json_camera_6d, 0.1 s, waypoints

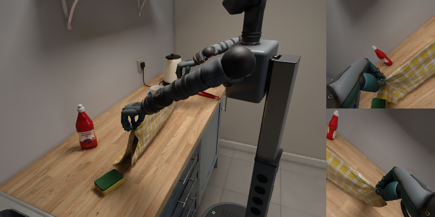R 99 -172 1320, -25 84 48, -94 -33 10, 0, tips 15 39 124, 21 50 125, 2 47 125, -12 47 121, -27 49 109. L -117 67 873, -21 80 57, 84 44 -32, 0, tips 15 -38 125, 22 -49 125, 4 -48 125, -12 -47 122, -28 -48 109. Camera 639, -4 -89 -45
{"right": {"position": [0.099, -0.172, 1.320], "rotation": [-0.246, 0.426, -0.871, -0.938, -0.332, 0.103], "gripper": 0.000, "thumb": [0.015, 0.039, 0.124], "index": [0.021, 0.050, 0.125], "middle": [0.002, 0.047, 0.125], "ring": [-0.012, 0.047, 0.121], "little": [-0.027, 0.049, 0.109]}, "left": {"position": [-0.117, 0.067, 0.873], "rotation": [0.503, -0.413, 0.759, 0.839, 0.443, -0.315], "gripper": 0.000, "thumb": [0.015, -0.038, 0.125], "index": [0.022, -0.049, 0.125], "middle": [0.004, -0.048, 0.125], "ring": [-0.012, -0.047, 0.122], "little": [-0.028, -0.048, 0.109]}}

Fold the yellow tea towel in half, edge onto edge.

{"right": {"position": [0.055, -0.226, 1.307], "rotation": [-0.283, 0.447, -0.848, -0.898, -0.433, 0.072], "gripper": 0.000, "thumb": [0.018, 0.068, 0.110], "index": [0.019, 0.034, 0.118], "middle": [0.005, 0.039, 0.120], "ring": [-0.012, 0.047, 0.122], "little": [-0.028, 0.050, 0.109]}, "left": {"position": [-0.161, 0.013, 0.859], "rotation": [0.490, -0.416, 0.766, 0.816, 0.528, -0.235], "gripper": 0.000, "thumb": [0.019, -0.068, 0.111], "index": [0.018, -0.031, 0.117], "middle": [0.005, -0.040, 0.121], "ring": [-0.012, -0.047, 0.122], "little": [-0.028, -0.048, 0.109]}}
